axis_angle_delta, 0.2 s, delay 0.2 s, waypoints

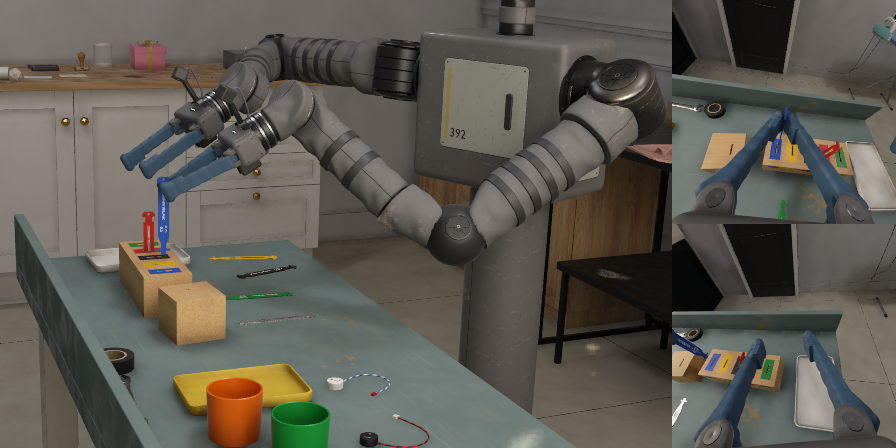R 511 -453 204, 85 -16 -51, -18 -98 1, 60. L 609 -244 206, 78 -37 -50, -43 -90 0, 1. Camera 1674 1127 598, -71 -66 -25, -69 72 3

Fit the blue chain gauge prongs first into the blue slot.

right position: 0.0 0.0 0.0; rotation: 0.03 -0.02 -1.00 0.3
left position: 0.0 0.0 -2.6; rotation: -0.26 0.32 -0.91 0.2; gripper: 0.0
